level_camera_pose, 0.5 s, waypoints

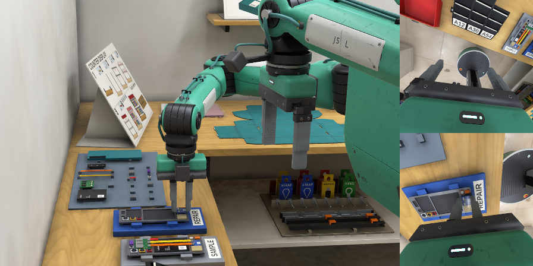R -35 606 1420, 1 100 0, 99 -1 12, 21. L 134 317 973, 0 100 0, -28 0 96, 110. Camera 649, 0 29 96, 100 -1 0
R491652605501600500599499512021 L533579493500600500472500596110

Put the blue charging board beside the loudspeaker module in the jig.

R491653605501600500599499512018
